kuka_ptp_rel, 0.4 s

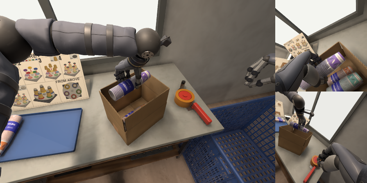R joints 33 52 14 105 94 -98 -11, 468 -346 1107, 5 33 -94, 74 62 26, 0, tips 15 41 124, 21 51 126, 4 49 125, -12 51 122, -28 53 109. L joints 107 17 -100 99 78 -101 122, 528 50 1034, -6 -5 -100, -73 -68 8, 46, tips 15 -17 124, 22 -77 126, 4 -77 125, -13 -76 122, -28 -75 109. Torso joints 678. Base. Head 4 46. Camera 131 2 1391, 70 4 -72, 6 -100 0

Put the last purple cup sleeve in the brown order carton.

R: PTP_REL {A1 -0.36, A2 0.04, A3 0.46, A4 -0.31, A5 0.16, A6 -0.09, A7 -0.43}
R: GRIP(0.2)
L: PTP_REL {A1 -8.40, A2 -4.31, A3 -8.97, A4 -2.04, A5 -10.20, A6 5.48, A7 7.26}
L: GRIP(31.2)
